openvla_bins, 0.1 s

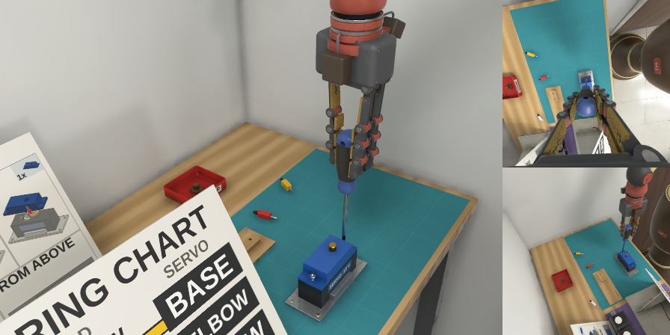R 140 -18 727, 6 84 55, 70 36 -62, 31. Camera 613, -5 -83 -55

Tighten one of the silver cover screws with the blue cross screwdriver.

129 129 128 126 90 104 42
